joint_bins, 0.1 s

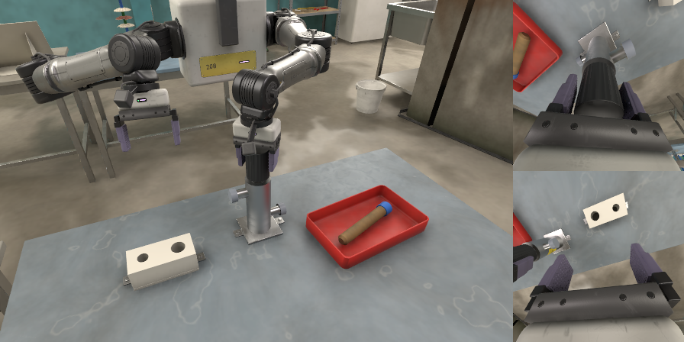R joints 86 55 -70 104 -105 95 55, 566 -323 300, 33 -5 -94, -17 -99 0, 94. L joints 91 -9 -89 47 90 -92 -166, 613 -103 222, -1 1 -100, -66 -75 0, 64. Torso joints 280. Camera 1186 -328 632, -76 29 -58, 37 93 -2

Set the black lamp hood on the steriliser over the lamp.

128 128 128 128 128 128 128 254 128 128 128 129 128 128 128 192 128
